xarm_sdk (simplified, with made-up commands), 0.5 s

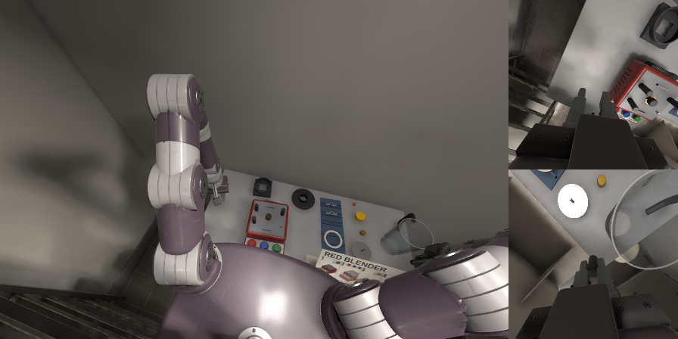R 322 -534 176, 6 9 -99, 87 -49 1, 17. L 333 262 251, 0 0 -100, 35 -94 0, 28. Base. Camera 12 18 961, 57 16 -81, 28 -96 0
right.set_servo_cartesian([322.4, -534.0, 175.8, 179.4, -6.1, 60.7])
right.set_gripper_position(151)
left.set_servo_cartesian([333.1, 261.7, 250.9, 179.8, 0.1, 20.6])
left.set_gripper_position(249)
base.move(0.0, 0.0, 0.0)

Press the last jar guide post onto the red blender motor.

right.set_servo_cartesian([324.6, -397.6, 208.3, 179.8, -6.2, 53.7])
right.set_gripper_position(0)
left.set_servo_cartesian([333.4, 262.2, 250.9, 179.7, 0.1, 20.5])
